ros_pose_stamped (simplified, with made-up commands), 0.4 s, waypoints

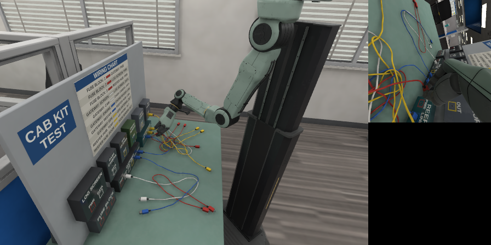R 315 -439 117, 43 -38 -82, 65 76 0, 0, tips 21 43 148, 21 71 151, 8 54 75, -13 52 67. Base. Camera 742 466 816, -47 -70 -53, -84 54 4
pose: {position: {x: 0.3147, y: -0.4392, z: 0.1173}, orientation: {x: 0.332, y: 0.894, z: -0.106, w: 0.281}}
gripper: {position: 0.0003}
thumb: {thumb_x: 0.0205, thumb_y: 0.0430, thumb_z: 0.1483}
index: {index_x: 0.0212, index_y: 0.0707, index_z: 0.1510}
middle: {middle_x: 0.0078, middle_y: 0.0540, middle_z: 0.0750}
ring: {ring_x: -0.0135, ring_y: 0.0519, ring_z: 0.0673}
base: {forward: 0.0000, left: 0.0000, turn_left: 0.000}

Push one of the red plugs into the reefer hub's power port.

pose: {position: {x: 0.3473, y: -0.4670, z: 0.0656}, orientation: {x: 0.333, y: 0.894, z: -0.104, w: 0.282}}
gripper: {position: 0.0005}
thumb: {thumb_x: 0.0266, thumb_y: 0.0806, thumb_z: 0.1304}
index: {index_x: 0.0292, index_y: 0.0315, index_z: 0.1309}
middle: {middle_x: 0.0078, middle_y: 0.0539, middle_z: 0.0753}
ring: {ring_x: -0.0135, ring_y: 0.0519, ring_z: 0.0667}
